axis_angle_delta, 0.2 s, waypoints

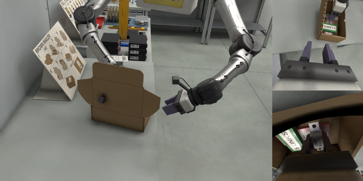R 538 -54 44, 0 0 -100, 6 -100 0, 29. L 600 207 163, 6 -79 -62, -100 -8 0, 35. Base. Camera 1438 373 762, -80 -29 -53, -37 93 5

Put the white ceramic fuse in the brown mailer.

right position: 0.0 -0.1 -0.5; rotation: -0.05 0.23 0.97 0.4; gripper: 4.2
left position: 0.0 0.0 0.0; rotation: -0.85 -0.51 -0.15 0.1
base: 0.0 0.0 0.0
